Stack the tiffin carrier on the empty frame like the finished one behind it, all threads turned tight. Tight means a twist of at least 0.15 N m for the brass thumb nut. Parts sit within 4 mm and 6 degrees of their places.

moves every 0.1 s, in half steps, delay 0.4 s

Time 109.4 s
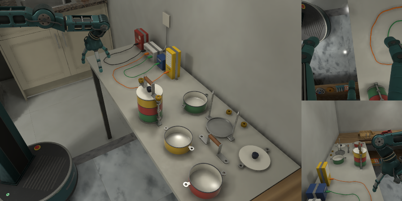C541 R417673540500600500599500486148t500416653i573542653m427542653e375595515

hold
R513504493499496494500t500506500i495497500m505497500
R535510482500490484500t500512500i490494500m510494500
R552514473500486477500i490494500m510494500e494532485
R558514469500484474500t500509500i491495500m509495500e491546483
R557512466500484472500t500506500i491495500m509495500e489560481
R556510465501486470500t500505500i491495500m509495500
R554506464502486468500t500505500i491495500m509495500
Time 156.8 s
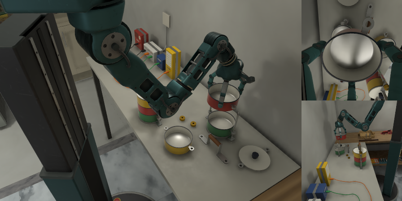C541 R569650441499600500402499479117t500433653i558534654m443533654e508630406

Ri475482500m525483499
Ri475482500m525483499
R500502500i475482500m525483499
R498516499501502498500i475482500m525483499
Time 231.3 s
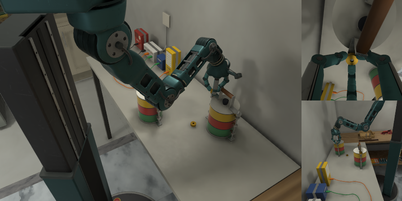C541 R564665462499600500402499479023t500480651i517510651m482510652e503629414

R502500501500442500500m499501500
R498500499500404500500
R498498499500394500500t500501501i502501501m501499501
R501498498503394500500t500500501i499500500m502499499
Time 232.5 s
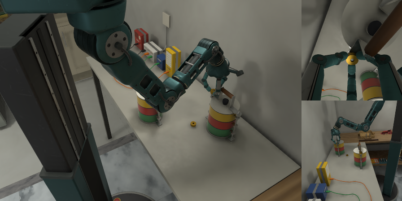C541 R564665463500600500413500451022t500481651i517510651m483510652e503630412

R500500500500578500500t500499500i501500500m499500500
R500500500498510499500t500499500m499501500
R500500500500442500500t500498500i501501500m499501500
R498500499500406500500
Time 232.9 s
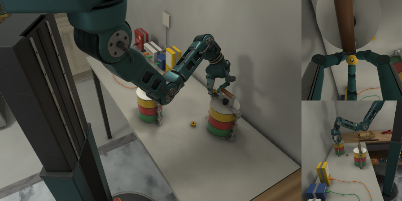C541 R564665462500600500404500526022t500481651i517510651m483510652e506624421

R500498497500396500500t500501501i501501501m499501501
R501498498502392501500t500500501i499499500m501499500
R502500501502400501500t500503499i494497498m506497498
R502500501501442498500t500507496i490494495m510494495
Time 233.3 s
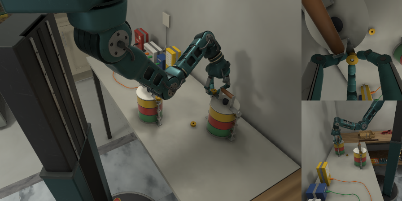C541 R564665463499600500404500529026t500480651i519511652m481511652e505625420

R501500498501494498500i491495495m510494495
R501500498500548500500t500505498
R500500500500586500500t500504499i493496497m508495496
R500500500500604500500
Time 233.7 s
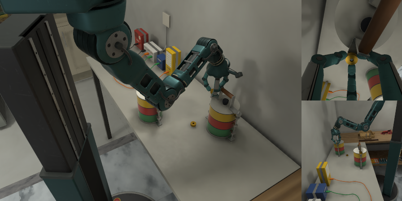C541 R564664462499600499410499456026t500479652i518510652m481511652e504629412

R501500498498606499500t500504499i494497498m507496497
R501500498498598499500t500501499i498499499m502499499
R500498500498576499500t500499500i501500500m499500500
R500500500500510500500t500498500
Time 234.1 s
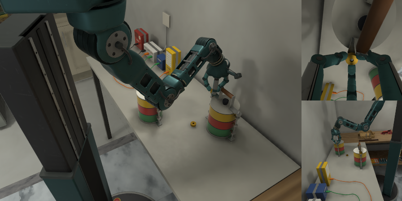C541 R564665462500600500402499479022t500481651i517510651m482510651e503629414

R500500500500442500500t500499500
R500500497500406500500
R501498498500396500500t500500501i502501501m500500501
R500500500502398501500t500502501m502499501
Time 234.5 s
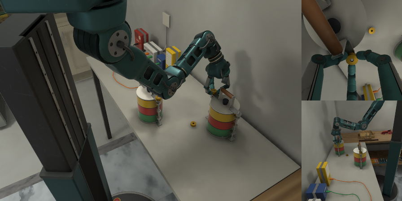C541 R564665462500600500411500546024t500480651i518510651m482511652e506623422

R500500500502410501500t500499500i500500501m501500500
R503500500501444498500t500503499i494497498m505497498
Rt500506497i490494495m509495495
Rt500507497i489494495m510494495
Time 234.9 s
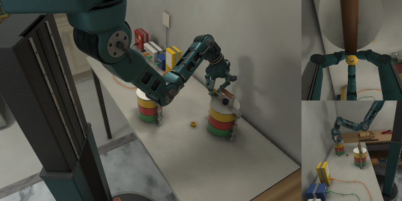C541 R564664462500600499402500482027t500479652i519511652m481511652e503629414

Rt500504498i492496496m508495496
Rt500502499i496498498m504497498
Rt500501500i499499500m501499500
Rt500499500i501500500m499500500
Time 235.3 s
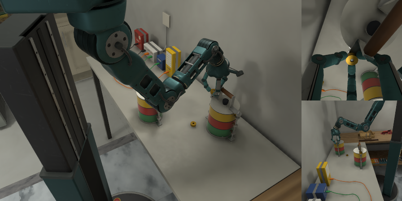C541 R564665462500600500413500450023t500481651i517510651m482510652e503630411

Rt500498500i501501500m499501500
Rt500498500i502501500m499501500
Rt500498500m499501500
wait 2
Rt500499500
R497500500t500498501i501501500m499501500
Rt500497501
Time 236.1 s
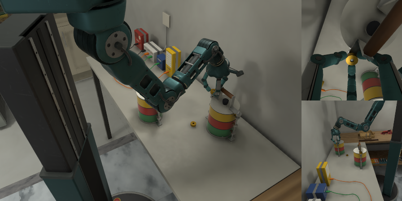C541 R564665462500600500413500451028t500479651i520511652m480512652e503630411

Ri502501500
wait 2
Rt500499500m499500500
R500484500
R500454500
R493426492503512500500t500497500i503501500m497502500
R482410475508536499500
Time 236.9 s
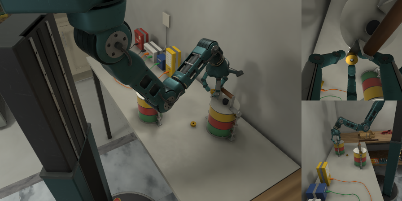C541 R564665462500600500413500451033t500475652i522513652m479512652e503630411

R485422442511558499500
R501454406514570498500
R515488382513574500500
R524510376514574501500
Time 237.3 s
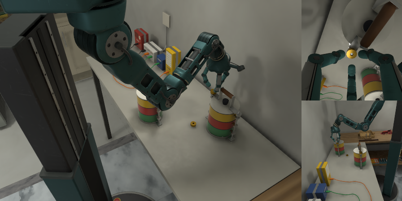C541 R563656462501600501411501454035t500474652i522513652m478513652e505629413

R526518390513566503500
R520520417509552502500
R513514449504534501500
R503506480
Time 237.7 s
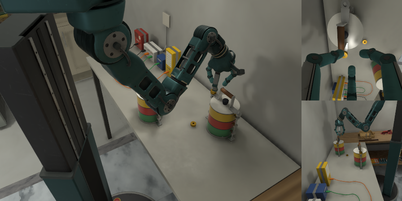C541 R563645445505599510400505499040t500472652i524514652m475514652e504631407

R499502494498504499500
hold
hold
B499500503
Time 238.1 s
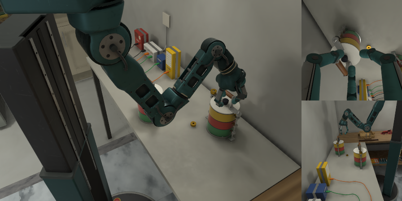C541 R568648426509598516408502538040t500472652i525514652m475514652e502634399

B498500514
B495500529
R498498503 B493500544
R496498505 B490500556
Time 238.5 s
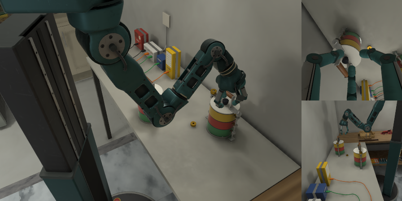C541 R567649426509598515408503539040t500472652i525514652m475514652e502635399

B489499566
R498500503 B488499572
B488499574
B487499572
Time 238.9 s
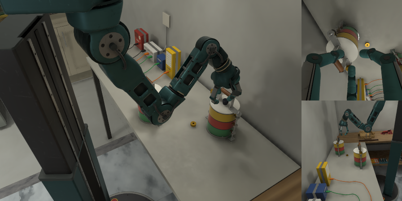C541 R562649435508598516405502532040t500472652i525514652m475514652e499635403

B488499568
B489499560
B492500550
R502500497 B494500537
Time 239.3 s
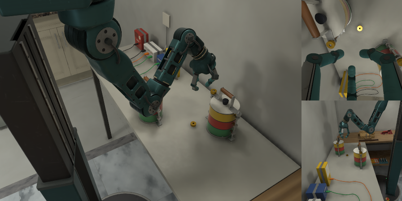C541 R543648457505598517401503512040t500472652i525514652m475514652e488634412

B496500522
hold
R504500498
hold
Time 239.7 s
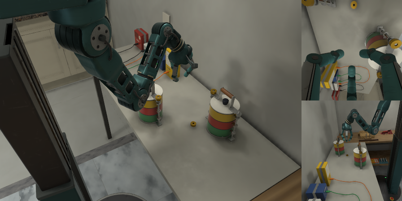C541 R523648472502598518400503494040t500472652i525514652m475514652e477634418

hold
hold
hold
R513526487496518502500
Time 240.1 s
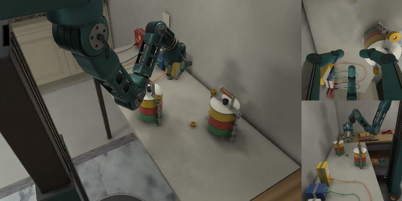C541 R519648475501598518401503490040t500472652i525514652m475514652e475635419

R528556474493538505500
R542582460491554508500
R553596453488562508500
R556606445488564506500
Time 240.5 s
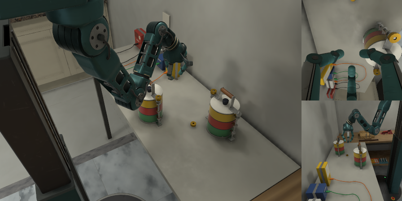C541 R519648475501598518401503490040t500472652i525514652m475514652e475635419

R555608444489564504500
R553604443488564503500
R551596446489560501500
R539582457492548501500
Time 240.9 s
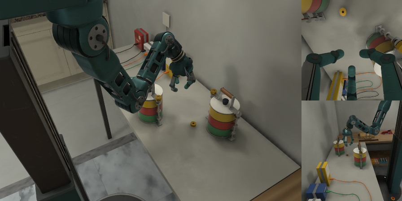C541 R529667465500600510405497531040t500472652i525514652m475514652e477635416

R524564473494532501500
R512534489497516500500
hold
hold
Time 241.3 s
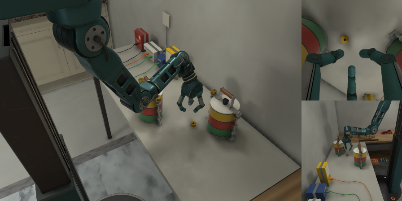C541 R539687455500600502425499566040t500472652i525514652m475514652e482634416

hold
hold
hold
R501524498t500505500i496498500m504497500
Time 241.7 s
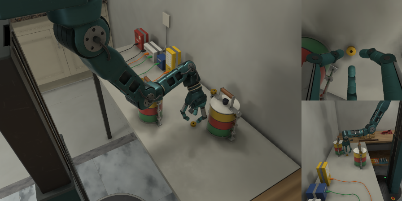C541 R543695451500600500436500577040t500472652i525514652m475514652e485632418

R504546498t500510500i491495500m509495500
R504550498t500502499i497498499m504498499
R503540500t500501500i500500501m501500500
R500522500t500503500i498499500m503498500
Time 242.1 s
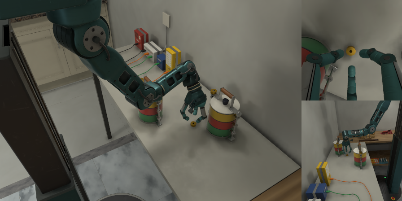C541 R542695451500600500436500577040t500472652i525514652m475514652e485632418

Rt500502500i498499500m502499500
R500500500t500504498i493496497m507496497
Rt500499500i500500501m502499500
Rt500503500i497498499m503498499
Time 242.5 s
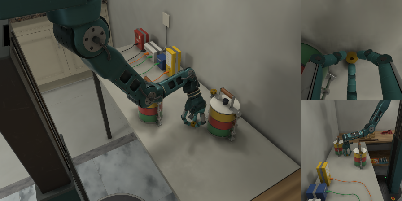C541 R543705451500600499436500577029t500477652i520511652m481511652e487631419

Rt500506498i493496497m507496497
R500496500t500505499i494496497m505497498
R498472499t500505498i493496497m506496497
R498444496
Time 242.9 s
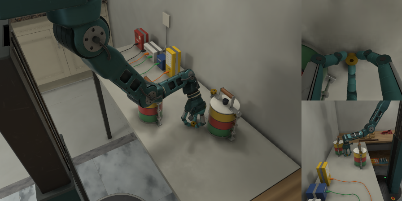C541 R543706451500600500436500577024t500479651i518511652m483510652e487631419

R499418479498502503500t500505498m507496497
R501400463497504508500t500506497i492495496m508495496
R509390456498502506500t500507497i491495496m509495496
R519390454500498503500
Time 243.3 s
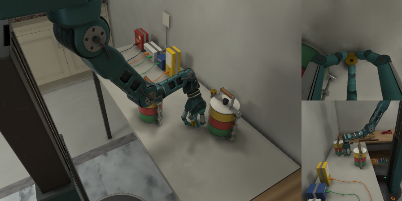C541 R543703451500600500436500577023t500480652i518510652m483510652e486631418

R533396449502496501500t500507497
R546404445500496500500
R561416439
R574430433496500499500
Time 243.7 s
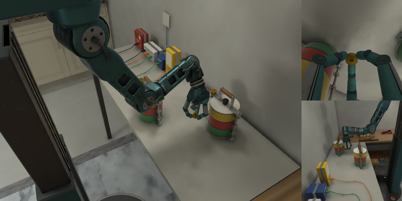C541 R543683445497600499437499578022t500481652i517510652m483510652e486633415

R585442435496500499500
R595452445496498499500
R601466476498490499500
R598482509502482497500
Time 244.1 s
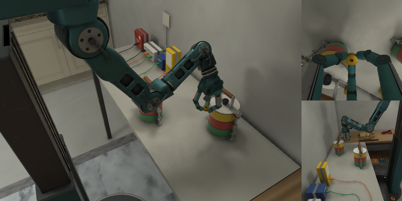C541 R553663433497600499435499576022t500481652i517510652m484509652e493631413

R573508533504480495500
R542530541505484494500
R513534531
R502526514502496497500
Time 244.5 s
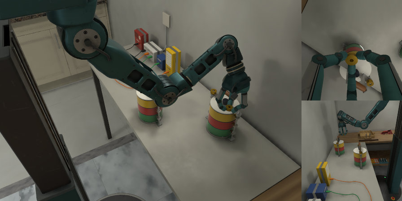C541 R575652422497600497432500573022t500481652i517510652m484509652e511619412

hold
hold
hold
hold
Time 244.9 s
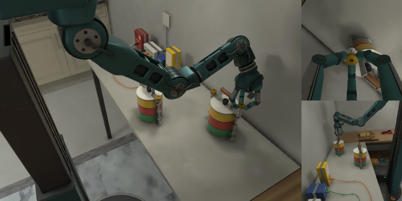C541 R583657429500600499425500566022t500481652i517510652m484509652e512617414

hold
hold
hold
hold
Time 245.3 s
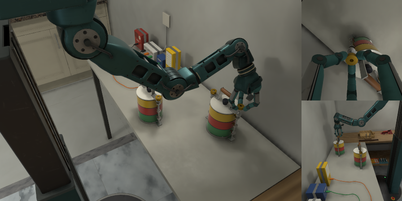C541 R583658429500600500425500566022t500481652i517510652m484509652e512617413

R499500502
hold
hold
hold
R501504498500486500500
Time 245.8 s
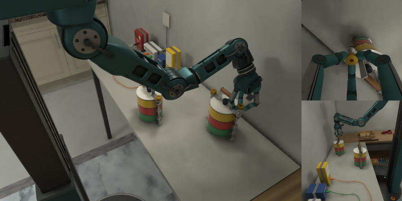C541 R583658429500600500425500566022t500481652i517510652m484509652e512617413

R501510498500474500500
R500512497500474500500
R500512500500480500500
R500512500500488500500
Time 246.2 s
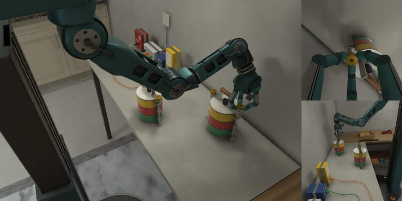C541 R583658429500600500424500565022t500481652i517510652m484509652e511618413

R500512500
R500510500
R500510500
R500510500
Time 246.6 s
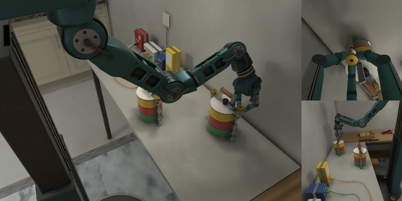C541 R583660429500600500415500552022t500481652i517510652m484509652e510620412

R500510500
hold
hold
R499502502500546500500
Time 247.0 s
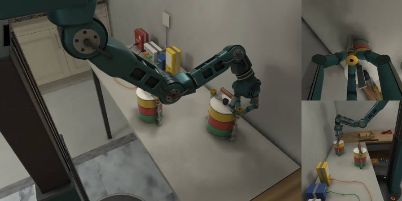C541 R583663429500600500414500550022t500481652i517510652m484509652e509620411

R499502502500590500500
R502502501499610502500
R500502500499610502500t500506498i494495497m506496497
R500502500500602500500t500502499i498498499m502499499
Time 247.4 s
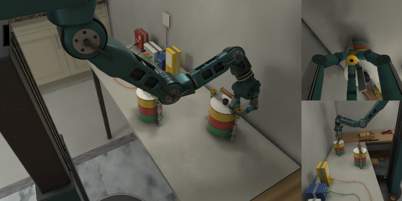C541 R583664429500600500414500551022t500481652i517510652m484509652e509620411

R500502500500582500500t500499500i501500500m499500500
R500500500499520502500t500498500i501501500m499501500
R500500500499454502500t500498500i502501500m498501500
R499500502500414500500
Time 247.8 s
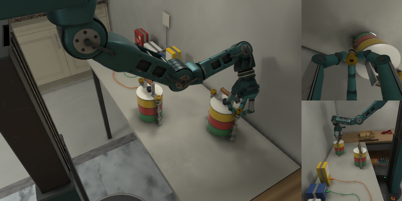C541 R583664429500600500469500595022t500481652i517510652m484509652e518608417

R497500500501396498500t500499501m499500501
R498500499501390498500
R500500497500388500500t500503499i496498499m504498499
R501500498500420500500t500508497i491495497m509495496
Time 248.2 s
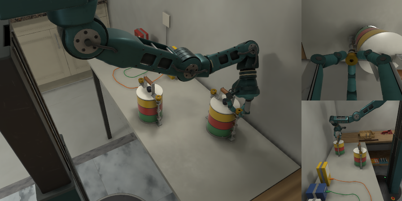C541 R583664429499600500478500598027t500478652i519511652m482510652e518608417

R501500498498470499500t500509496i489493495m511494494
R500500500500528500500
R500500500500578500500t500507497i491495496m510494495
R500498500500604500500
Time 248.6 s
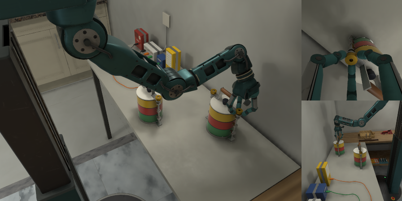C541 R583664429499600500420500561027t500477653i519511652m482511652e510619413

R500498500500610500500m509495496
R500498500500606500500t500503499i496498498m504497498
R502498501498596499500t500499500i501500500m500500499
R500498500497544500500m499500500
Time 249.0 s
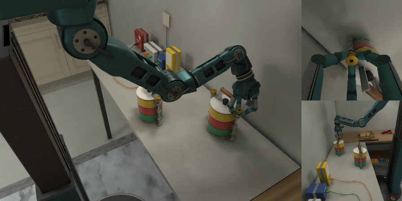C541 R583664429500600500436500577022t500480652i517510651m484509651e514614415

R500498500500474500500t500499500i501501500m499501500
R500500500502424501500
R498500499500400500500
R498500499500392500500t500499501i498499501m502499501
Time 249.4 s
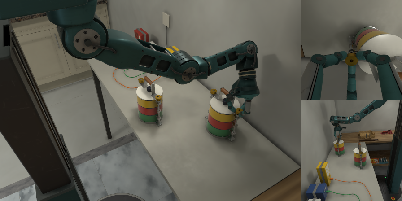C541 R583664429500600500496500600023t500479652i517510651m483510651e523602419

R498502499500396500500t500501500i498499500m501499500
R500500497500416500500t500505498i494497498m506497498
R501500498498454499500t500509496i491495495m509495495
hold
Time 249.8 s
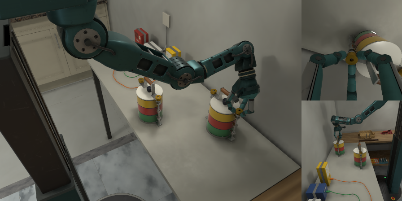C541 R583664429499600500457499590026t500478652i519511651m482510651e516611416

Rt500504499i493496497m508496496
Rt500502500i495497498m505497498
R498500499503518500500
R498500499502560501500t500503499
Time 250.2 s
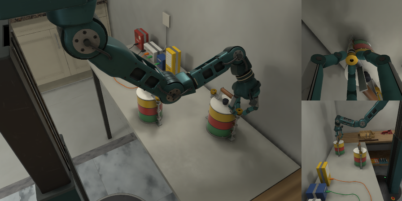C541 R583664429500600499414500551023t500480651i517510651m483510652e509620412

R500500500500596500500m506497497
R500500500497610500500
R500500500500608500500t500502499i497499499m504498498
R500500500500596500500t500501500i499500500m501500500
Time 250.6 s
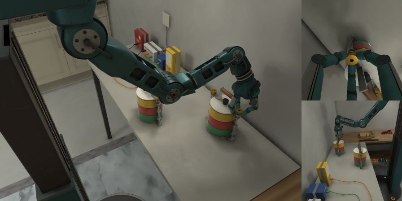C541 R583664429500600500416500554023t500479652i517510651m483510652e509620412

R500500500500568500500t500499500i501500500m499501500
R498500499500502500500t500498500i501501500m498501500
R500500500500444500500t500498500i501501500
R499500502500408500500
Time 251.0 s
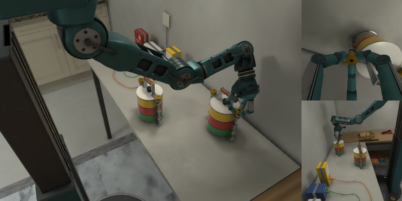C541 R583664429500600500475500597023t500479652i517510651m483510651e519607417

R497500500500394500500t500501501i500500501m500500501
R497500498500390500500t500504501i497498501m503498501
R500500497500392500500t500502500
R501500498500428500500t500503498i497498498m503498498
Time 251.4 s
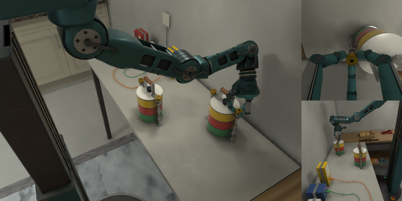C541 R583664429500600500475500597027t500477652i519511652m481511652e518609417

R501500498500480500500t500505497i494496496m506496496
R500500500501540498500t500506497i492496495m508496495
R500500500500586500500t500504498i495497497m506497497
R500498500500608500500
